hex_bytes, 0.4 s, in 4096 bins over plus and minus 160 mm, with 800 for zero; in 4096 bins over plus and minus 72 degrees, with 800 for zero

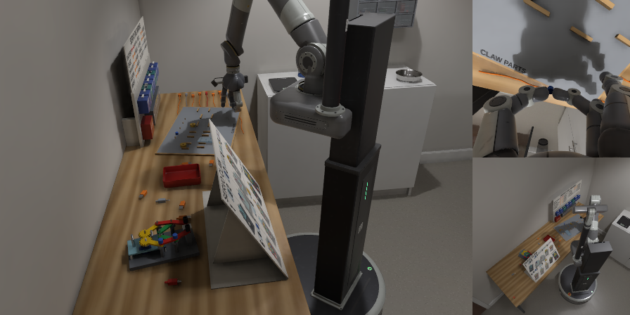R -31 701 1671, 1 100 -3, -30 3 95, 5, tips 0 -16 158, 30 98 175, 0 12 160, -30 98 175. Base. Camera 1611, -2 50 87, 100 4 0

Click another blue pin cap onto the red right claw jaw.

8CD6CC7E8800800800FFF8008008008007E480A800800800800800800800800800
